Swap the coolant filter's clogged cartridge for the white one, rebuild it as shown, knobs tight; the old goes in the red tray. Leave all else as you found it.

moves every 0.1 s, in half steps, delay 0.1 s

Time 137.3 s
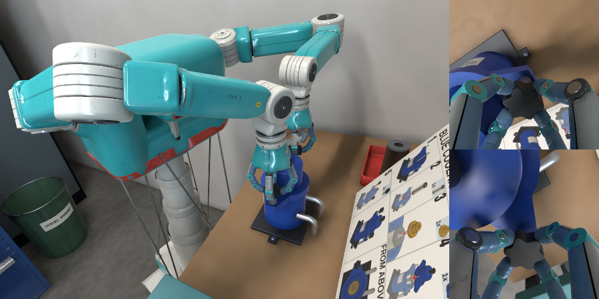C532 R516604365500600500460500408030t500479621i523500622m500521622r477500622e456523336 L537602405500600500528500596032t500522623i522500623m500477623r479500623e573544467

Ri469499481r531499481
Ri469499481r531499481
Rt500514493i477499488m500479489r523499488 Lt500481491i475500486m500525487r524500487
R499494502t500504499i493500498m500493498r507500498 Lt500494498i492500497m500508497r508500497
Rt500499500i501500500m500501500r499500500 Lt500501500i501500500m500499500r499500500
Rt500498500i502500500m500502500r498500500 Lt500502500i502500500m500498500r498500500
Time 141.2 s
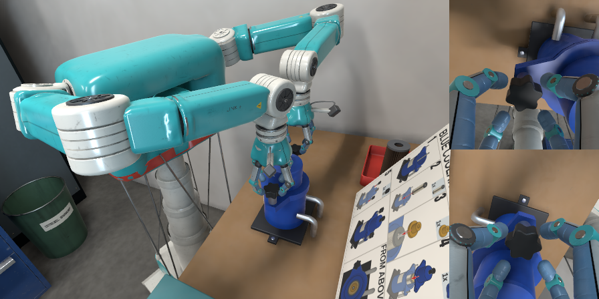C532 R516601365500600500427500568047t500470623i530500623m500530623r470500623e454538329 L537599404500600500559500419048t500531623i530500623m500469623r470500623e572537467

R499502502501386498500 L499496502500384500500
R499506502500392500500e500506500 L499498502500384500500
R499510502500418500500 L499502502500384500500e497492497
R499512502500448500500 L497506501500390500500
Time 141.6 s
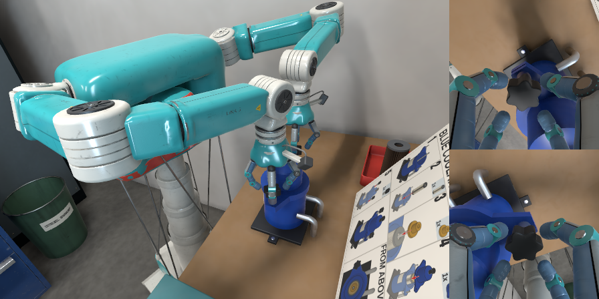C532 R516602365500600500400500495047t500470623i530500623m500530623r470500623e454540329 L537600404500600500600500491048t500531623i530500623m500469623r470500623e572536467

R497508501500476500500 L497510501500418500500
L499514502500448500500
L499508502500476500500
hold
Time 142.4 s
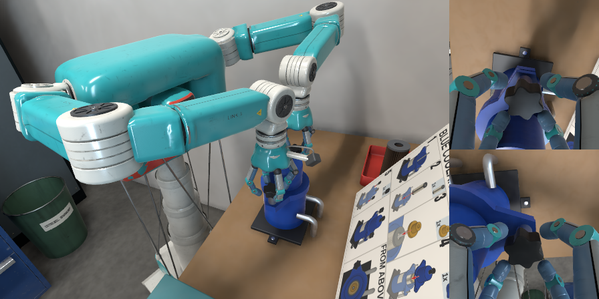C532 R516604365500600500402500479045t500471623i529500623m500529623r471500623e454541329 L537602404500600500590500544045t500529623i528500624m500470623r472500623e572536467

Rt500511500m500489500r511500500 Lt500489500i494500499m500511500r510500500
Rt500501499i495500498m500497499r504500498 Lt500501500i496500499m500505500
Rt500507495i484500492m500489494r514500492 Lt500494497i489500495m500509496r509500496
Rt500513492i475500486m500480488r523500487 Lt500484492i476500488m500522489r522500488
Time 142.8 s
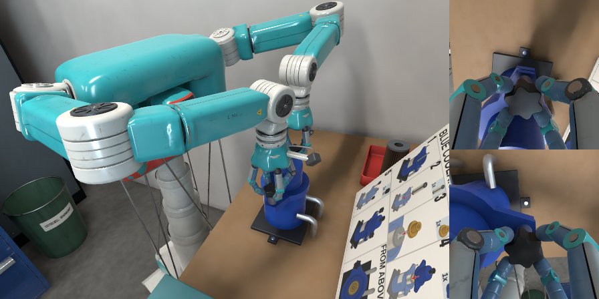C532 R516604365500600500402500479032t500476623i525500623m500522622r476500623e454541329 L537602404500600500590500544036t500525624i523500624m500476624r478500624e572536467

Rt500514493i476500487 Lt500475487i466500479m500532480r532500479
Rt500514493i476500487m500481490r523500488 Lt500475486i465500478m500532479r533500478
Rt500516492i473500485m500478488r526500486 L499496502500528500500i466500478
Rt500512494i478500488m500483491r522500489 L499496502500574500500
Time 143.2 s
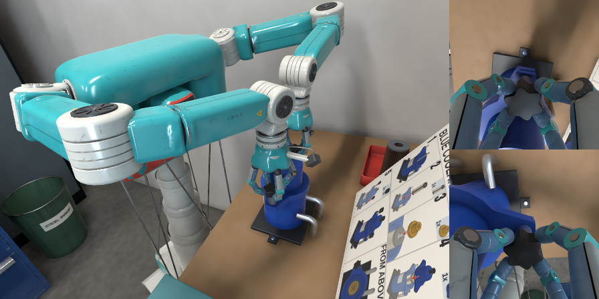C532 R516604365500600500402500479030t500478622i524500622m500521621r477500622e454542329 L537602404500600500593500537033t500523623i522500623m500477622r479500623e572537467

R499494502500528500500t500515493i474500486m500480489r525500487 L499496502500604500500
R499494502500572500500t500517491i472500483m500477486r527500484 L499496502498612499500
R499494502498602499500t500512494i478500488m500483491r521500489 L499496502498612499500e498496499
R499494502498610499500e501490503 L499496502500612500500
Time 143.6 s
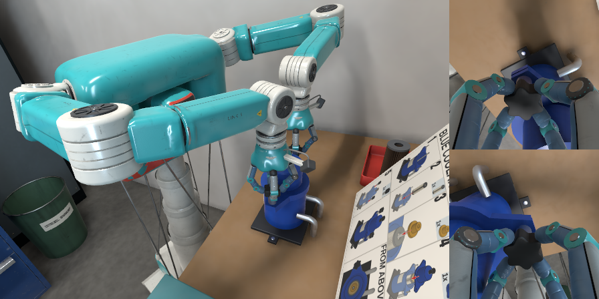C532 R516604365500600500403500523030t500478621i524500622m500521621r477500622e454541329 L537603404500600500591500459033t500523622i522500623m500477622r479500623e572537467

R499494502500612500500i478499489 L500496500500612500500
R502496501500614500500t500516493i475499487m500481490r524499487 L500496500500614500500
R500496500499614502500t500518491i472499484m500478488r528499484e506486507 L500496500500614500500
R500494500497612501500t500513494i478499489m500484492r521499489 L500496500500614500500
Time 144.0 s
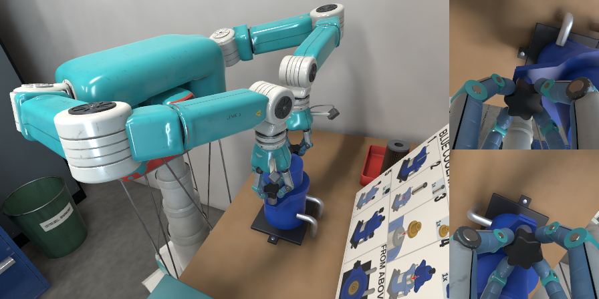C532 R516604365500600501451500587030t500477621i524500622m500521621r477500622e454540329 L537603404500600500531500405033t500523622i522500623m500477623r479500623e572538466

R499494502499612502500i478499489r521499489 L500496500498614499500
R497494501499612502500i478499489r521499489 L500496500498614499500
R498496499500612500500i478499489r522499489e503492503 L500496500500614500500
R497496501500612500500i478499489m500483492r522499489 L498496499500614500500
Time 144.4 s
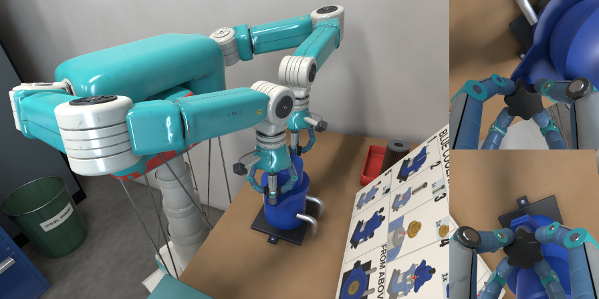C532 R516604365500600500530500595030t500477621i524500622m500521621r477500622e455538330 L537603405500600500450500413033t500523622i521500623m500477622r479500623e572539467

R497494501500614500500i478499489r522499489 L498496499500614500500
R497496501499612502500i476499487m500482490r524499487e502486505 L498496499499612502500
R497496501499612502500t500516492i473499485m500478488r526499485 L498496499499614502500
R497496501500612500500t500513494i476498488m500481491r523498488 L498496499500614500500e499498497
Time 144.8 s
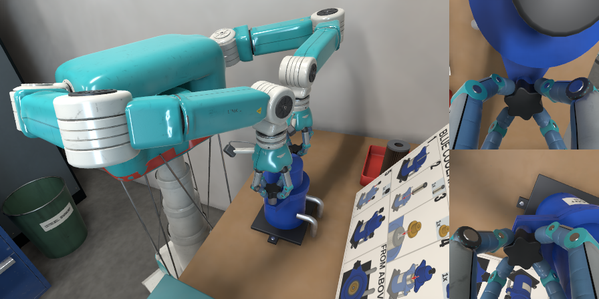C532 R516604365500600500591500542030t500478621i524500622m500521621r477500622e455536330 L537603405500600500402500479033t500523622i521500623m500477622r479500623e572541467

R497496501500612500500t500516492i473498485m500479488r526498485e502486505 L498496499500614500500
R497494501500612500500t500514493i476498487m500481490r524498487 L498496499500614500500
R497496503500612500500t500513494i476498487m500482491r523498488 L498496499497612501500
R497494503500612500500t500512494i478498488m500484492r522498489e500486504 L497496501500616500500i468501479m500531481
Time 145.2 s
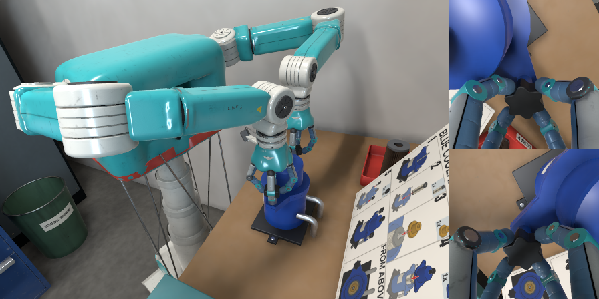C532 R516604365500600500592500462030t500478621i523500622m500522621r477500622e455533331 L537603404499600499418500557033t500524623i521500624m500478622r479500623e573541468

R499496502500612500500t500513494i477498487m500481490r523498488 L497496501502618496500i467501478
R499496502499614502500t500515492i473498484m500477487r526498485e504482511 L497496501501618498500
R498494504499614502500t500513494i476498487m500481491r524498488 L497496501501616498500
R498494504500612500500t500512495i478498489m500483492r522498489e502480510 L497496501501616498500
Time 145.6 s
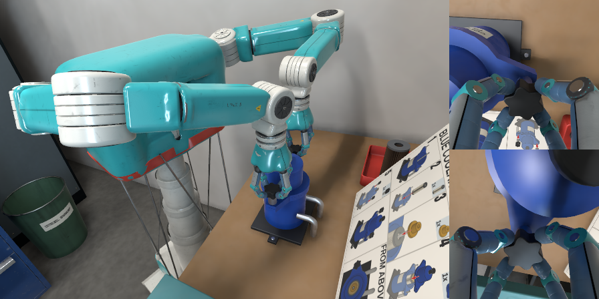C532 R516604365500600500535500406030t500478621i523500622m500521621r477500622e455530332 L537603404500600500487500599033t500524623i522500623m500477623r479500623e573542467

R498494504500612500500i478498489r522498489 L497496501500588500500
R498494504500612500500t500514493i475498486m500480489r525498486 L497496501500544500500
R498494504500586500500t500517491i471498483m500477487r528498484e504484511
R499496502500542500500t500519490i469498481m500474485r531498481
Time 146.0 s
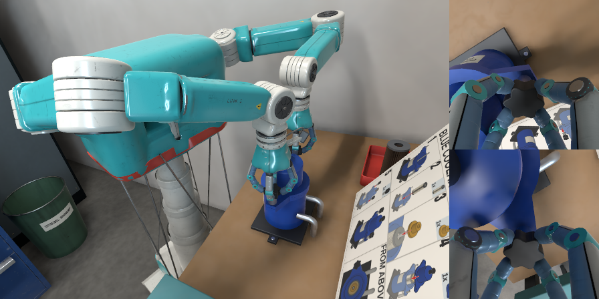C532 R516604365500600500462500407031t500478622i522500622m500522621r477500622e455526334 L537603404500600500524500597031t500523622i522500623m500478622r479500623e573542467

Ri471498482m500473484r529498482
Ri471498483r529498482 Lt500477488i466501478r532501479
Rt500518490i473498483m500474485r528498483 Lt500478489i467501479m501529482r531501480
Rt500509496i486499494m500486494r515499494 Lt500489495i482501492m500515493r516501492
Rt500499500i500500501m500500501r500500501 Lt500501500i500500501m500500501r500500501
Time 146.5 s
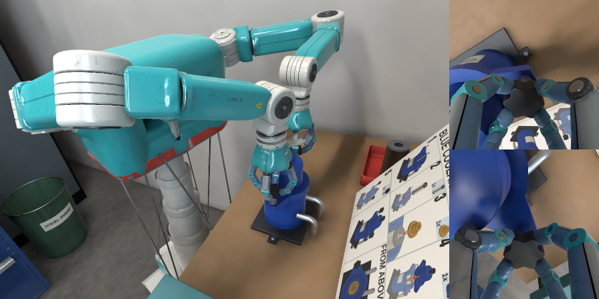C532 R516604365500600500459500409031t500478621i522500622m500522621r478500622e455526334 L537603404500600500524500597031t500523622i522500623m500478622r479500623e573542467

R497494501t500498500i501500500m500501500r499500500 Lt500502500i501500500m500499500r499500500
Rt500497500i503500500m500502500r498500500 Lt500503500i502500500m500497500r498500500
Rt500498500m500502499r498500499 Lt500503500i503500499m500496499r497500499
Lt500505500i506500499m500493499r493500499
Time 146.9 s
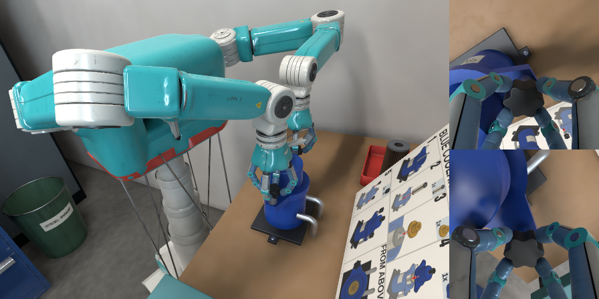C532 R516604365500600500458500409037t500475622i525500622m500525622r475500622e455526334 L537602404500600499526501597036t500526622i526500624m500477623r476500623e573542467

Ri501500500 Lt500503501i506500499m500492500r493500500
R497498501 Li504500499m500491500r495500500
Li501500500m500490501
Lt500501500m500490501
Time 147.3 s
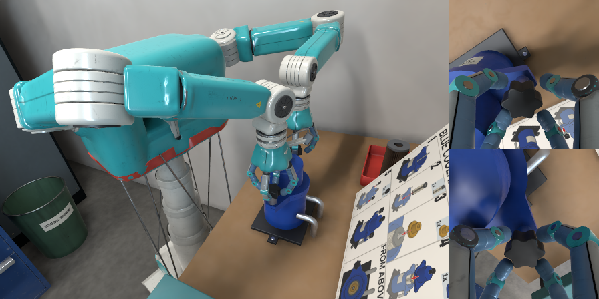C532 R516604365500600500457500410039t500474622i526500622m500526621r474500622e455526334 L537603405500600500526500597042t500529623i531500623m500474622r470500623e573542467

R497496501 L494496498m500489501
R497492501 Lm500488501
R497488501500490500500 L494494498m500488501
R498486499500474500500 L494492498m500487501
R498486499500444500500 L493488495500492500500
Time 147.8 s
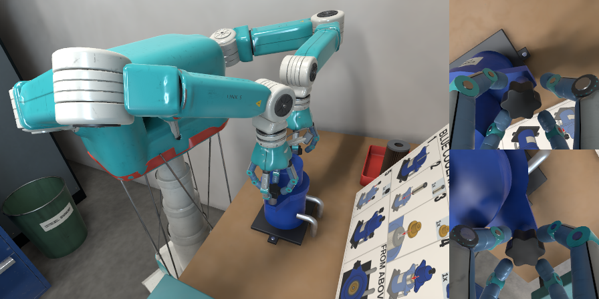C532 R516603366500600500462500407039t500474622i526500622m500526621r474500622e455526334 L537602405500600500526500597044t500530623i530500623m500473623r470500623e573542468

R497488501501412498500i501500500r499500500 L493484495500474500500m500488501
R497492501501392498500t500498501i503500501m500502501r498500501e499512493 L495484496500444500500m500488501
R498494499500386500500t500497501m500503501r497500501e500510496 L497486497501410498500m500488501
R500496500500384500500t500497501i503500501r497500501 L500490500501390498500m500494501
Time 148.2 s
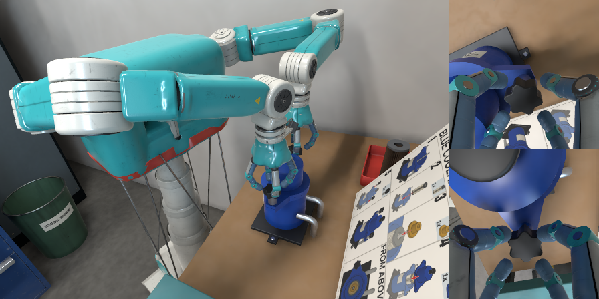C532 R516601365500600500527500404040t500473622i527500623m500527622r473500622e455528332 L537600404500600500498500600053t500530623i530500623m500464623r470500623e572540467

R499498502500384500500m500503501 L501494503500384500500m500505500e499492502
R497498501500386500500t500498500i502500500 L499498502500384500500m500508500
R497498501500386500500e498512495 L499498502500386500500m500508499
R499496502501384498500t500499500 L500498500500386500500
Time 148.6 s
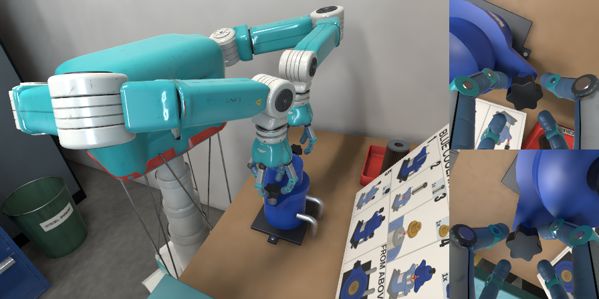C532 R516601365500600500590500457046t500470623i529500623m500530623r471500623e454532331 L537599404500600500423500564051t500530623i530500623m500466624r470500623e572539467

R500496500500384500500 L500498500500384500500e498488499
R500498500500386500500 L500498500501384498500
R499498502500386500500r499500500e501512498 L499496502501384498500m500501500
R497498503500384500500 L497498501500384500500
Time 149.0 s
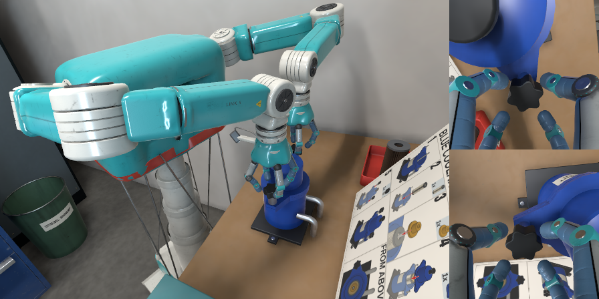C532 R516601365500600500592500539047t500470623i530500623m500530623r471500623e454535330 L537599404500600500401500485048t500530623i530500623m500469623r470500623e572537467

R499498502500384500500 L499496502498384499500
R499498502501386498500e499508497 L499498502500384500500
R499496502501386498500 L499498502500384500500
R497496501498384499500 L499496502500384500500e498490499
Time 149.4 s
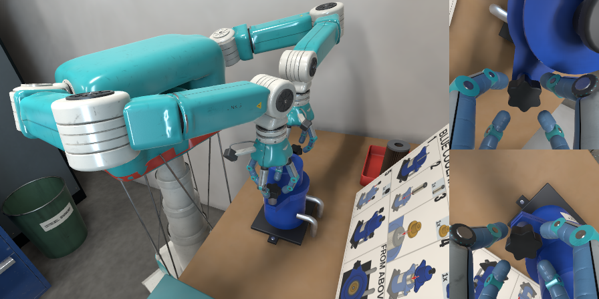C532 R516601365500600501532499595047t500470623i530500623m500530623r470500623e454537329 L537600404500600500447500415047t500530623i530500623m500470623r470500623e572537467

R498498499498384499500 L497496501501384498500
R499498502500386500500 L497496501501384498500
R499498502500386500500e502506501 L499498502500386500500
R499496502500386500500 L499498502500386500500
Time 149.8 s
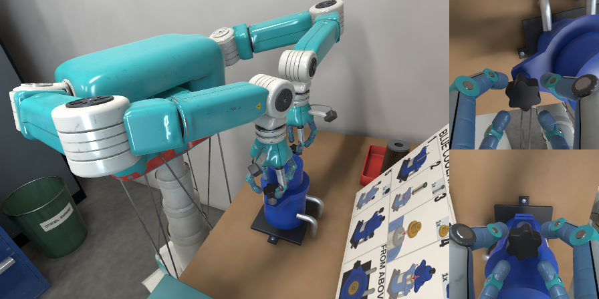C532 R516601365500600500450500586047t500470623i530500623m500530623r470500623e454539329 L537599404500600500529500404047t500530623i530500623m500470623r470500623e572535467

R497496501500386500500 L499498502500384500500e498490499
R497500501500384500500 L498496499500384500500
R499504502500384500500e501508498 L498496499500384500500
R499508502500404500500 L499502502501384498500
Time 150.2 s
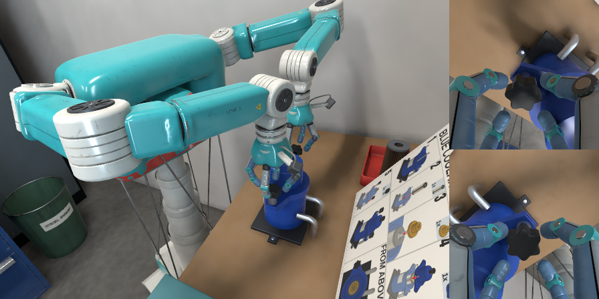C532 R516601365500600500402500519047t500470623i530500623m500530623r470500623e454541329 L537599404500600500591500459047t500530623i530500623m500470623r471500623e571533467

R500512500501434498500 L499504502501386498500
R497512501500464500500 L497508501500404500500
R497504501500486500500 L497512501500434500500
R499498502 L499512502500464500500e499498497
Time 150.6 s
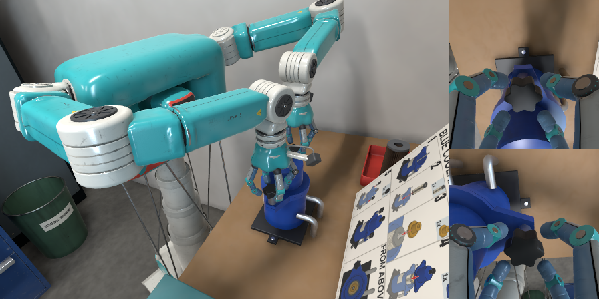C532 R516604365500600500403500477047t500470623i530500623m500530623r470500623e454543329 L537601404500600500595500532047t500530623i530500623m500470623r470500623e571534466

L499504502500484500500e500498500
hold
hold
hold
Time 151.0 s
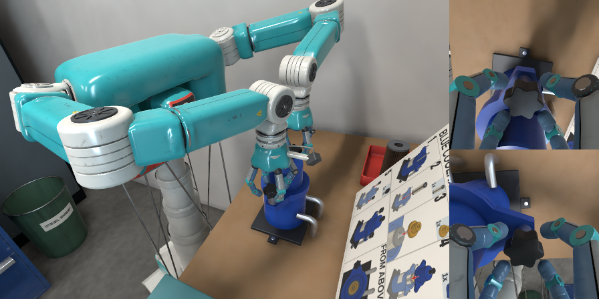C532 R516604365500600500403500476047t500470623i530500623m500530623r470500623e454543329 L537602404500600500590500543047t500530623i530500623m500470623r470500623e571534466

hold
Rt500504500i495500500m500496500r504500500 Lt500495500i495500500m500505500r504500500
Rt500511500i488500500m500489500r511500500 Lt500488500i488500500m500512500r511500500
Rt500511500m500489500r511500500
Rt500505499i493500498m500493498r507500498 Lt500495498i492500497m500508498r507500498
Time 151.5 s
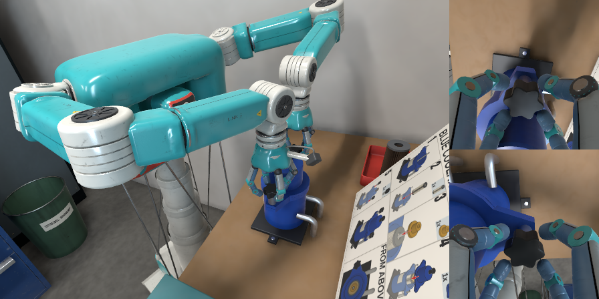C532 R516604365500600500403500476036t500476623i525500624m500525623r475500623e454543329 L537602404500600500591500542036t500525624i524500624m500475623r475500623e571534466

Rt500513493i477500488m500479489r521500489 Lt500483490i476500486m500525486r522500488
Rt500522486i466500477m500468478r532500478 Lt500472481i463500471m500539471r536500473
R499496502500506500500i467500479m500470481r531500480 L499498502500494500500t500469478i460500467m500541466r539500469
R499496502500532500500 L499496502498472499500m500541466
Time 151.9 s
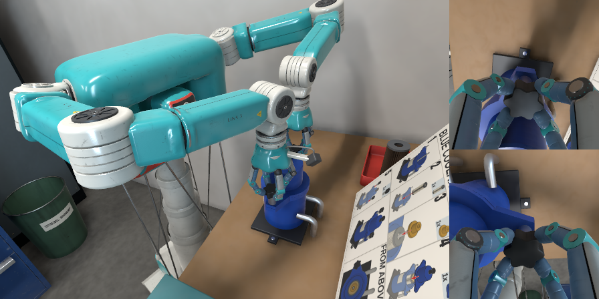C532 R516604365500600500403500477030t500478622i523500623m500522622r477500622e454543329 L537603404500600500590500543032t500523622i521500622m500477623r479500622e571534466

R499494502500550500500t500520488i469500480 L498494499498456499500t500469479
R499494502500536500500t500523486i465500476m500467478r533500478 L497494501500466500500
Rt500526483i462500471m500464473r537500473 Li460500468
Rt500528481i460500467m500461469r539500469
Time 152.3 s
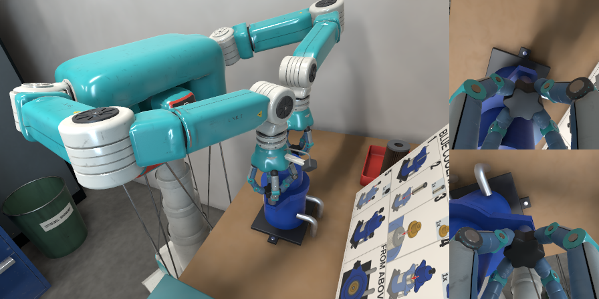C532 R516604365500600500400500500030t500478622i523500622m500522622r478500622e454543329 L537603404500600500580500560032t500523622i521500622m500477622r479500621e571534466

hold
hold
R497494501500508500500 L497494501500498500500
R497494501500526500500e498488499 L497494501500518500500
R497494501498546499500 L497494501500538500500
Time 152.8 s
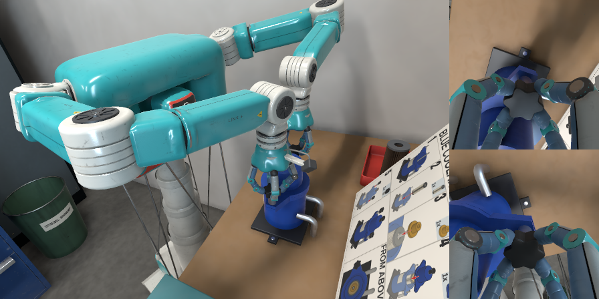C532 R516604365499600500400499504030t500479621i522500622m500522622r478500622e454542329 L537603404499600500581500558032t500523622i521500622m500477622r479500621e571534466

R497494501498556499500 L497494501498550499500
R497494501500554500500 L497494501498550499500
R497494501500536500500 L499494502501534498500
L499494502501516498500
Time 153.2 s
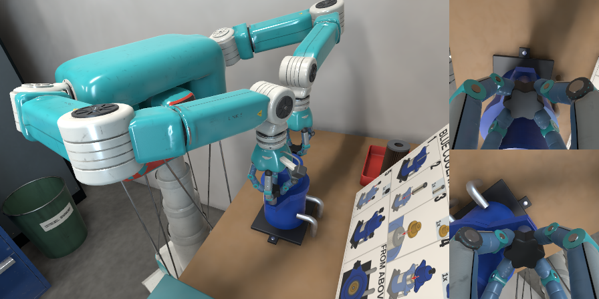C532 R516604365500600500407500537030t500478622i522500622m500522622r479500622e454542329 L537603404500600500595501531031t500522622i522500622m500478622r479500621e572535466

hold
Ri461500469
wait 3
R497492501
hold
hold
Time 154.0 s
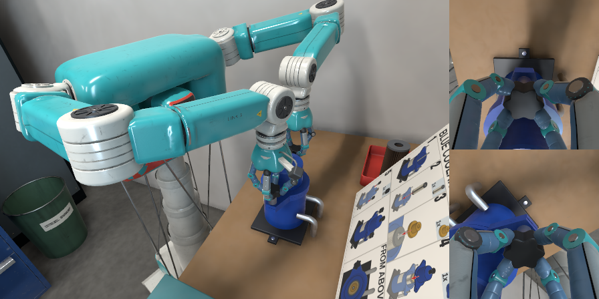C532 R516604365500600500407500537030t500478622i522500622m500522622r479500622e454542329 L537603404500600500596500529031t500522622i522500622m500478622r479500621e572535466

R497496501500500500500
Lt500471481
hold
hold
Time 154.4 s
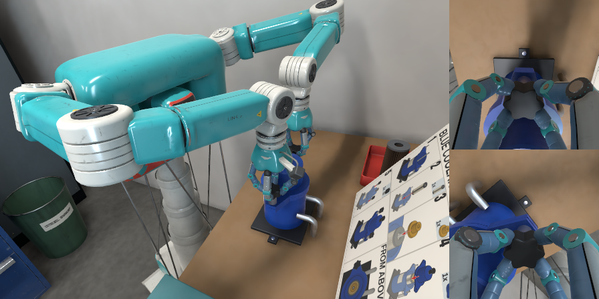C532 R516604365500600500406500535030t500478621i522500622m500521622r478500621e454542329 L537603404500600500596500529031t500522622i522500622m500478622r479500621e572535466

R497496501500500500500
hold
hold
hold
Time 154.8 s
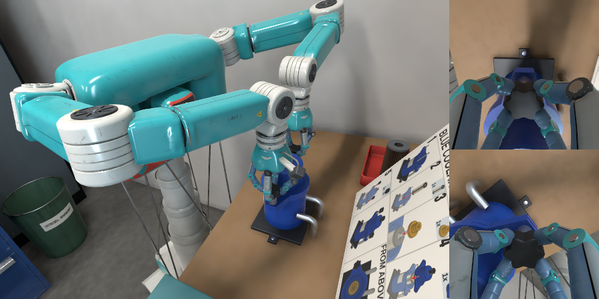C532 R516604365500600501406500533030t500478621i522500622m500521622r478500621e454542329 L537603404500600500596500529031t500522622i522500622m500478622r479500621e572535466

Rt500521488i469499481m500470481r530499481 Lt500478488i468500480m500532479r530500481
R497494501500512500500t500507497i490500496m500490496r510500496 Lt500493497i489500496m500511496r510500496
R497492501498516499500t500499500i501500500m500501500r499500500 Lt500501500i501500500m500499500r499500500
R497492501498514499500t500498500i502500500m500502500r498500500 Lt500502500i502500500m500498500r498500500
Rt500498500i503500500m500503500r498500500 Lt500503500i502500500m500497500r497500500
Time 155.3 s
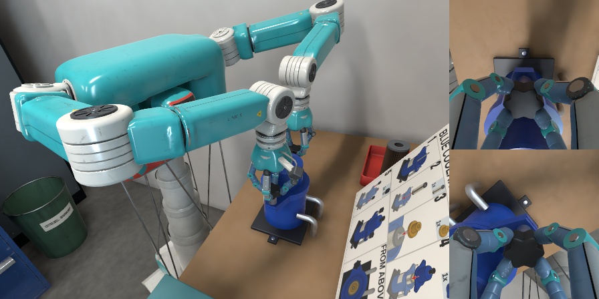C532 R516604365500600500408500539035t500475622i523500622m500523622r477500622e454542329 L537602404500600500596500528034t500523622i524500623m500476623r477500622e572535466

Lt500504500i504500500m500496500r496500500
Rr499500499 Lt500506501i507500500m500494500r493500501
R501496503500500500500t500501499
Rr499500499 Lt500504501i504500500
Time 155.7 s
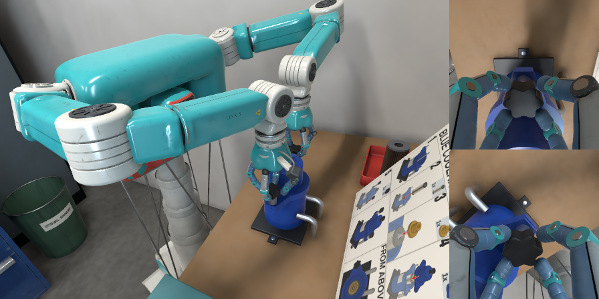C532 R516604365500600500409500541038t500473622i526500622m500525622r475500622e454542329 L537602404500600500596500526044t500528623i529500623m500471623r472500622e572535466

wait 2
Rr498500500 Lr499500500
R499492502 L497492501
R499478502 L499480502
R497464501r498500500 L501464503
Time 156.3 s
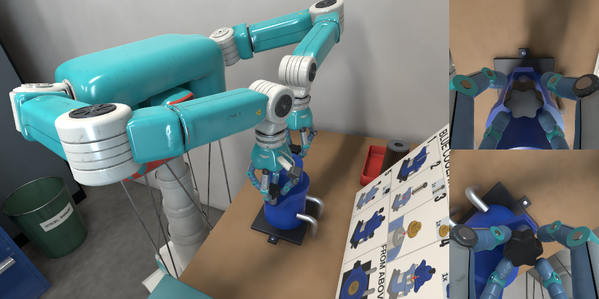C532 R516603365500600500409500541038t500474622i526500622m500525622r475500622e454541329 L537602404500600500597500526049t500531623i532500623m500469623r469500623e571534466

R494448498i501500500m500501500r498500500 L500446504
R492436494t500499501i502500501m500503501r498500501 L499434508
R484430491t500498501i503500501r498500501 L499430517
R478432486t500497501r498500501 L502432527
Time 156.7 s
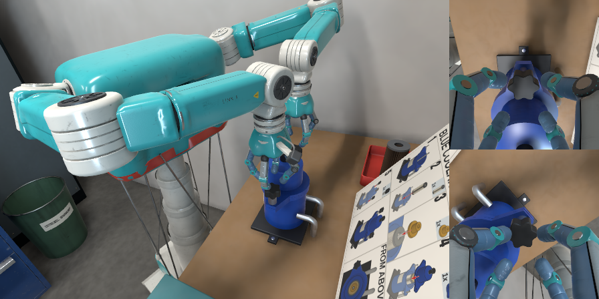C532 R515592364500600500409500541040t500474622i527500623m500527622r473500622e452534327 L537590406500600500597500526049t500531623i532500623m500469623r468500623e571528470

R474440484t500498501m500502500e476466485 L502440531
R474450484e477466488 L502450531
R478462486m500501500 L500460526
R483472488 L500472520
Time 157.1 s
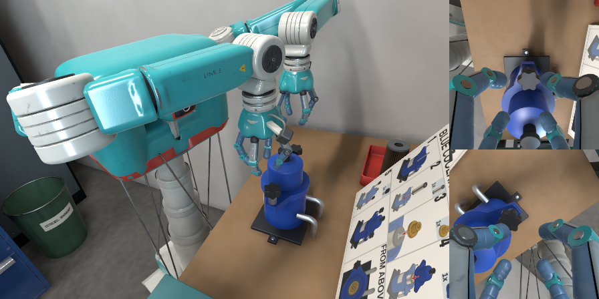C532 R510580361500600500409500541044t500471623i529500623m500529623r471500623e447528324 L538579412501600500597500526049t500531623i532500623m500469623r468500623e570523477

R492484494 L500484511
hold
hold
hold
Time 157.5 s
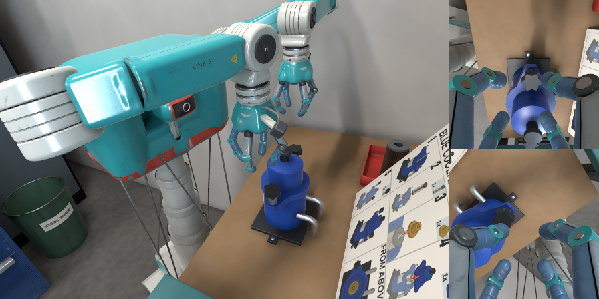C532 R508577359500600500409500541044t500471623i529500623m500529623r471500623e446527324 L538576414500600500597500526049t500531623i532500623m500469623r468500623e569522479

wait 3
R499500502
L499496502
hold
hold
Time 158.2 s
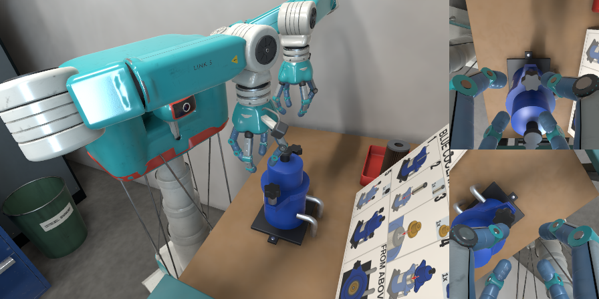C532 R508578360500600500409500541044t500471623i529500623m500529623r471500623e446527324 L538576414500600500597500526049t500531623i532500623m500469623r468500623e569522479

hold
hold
hold
hold
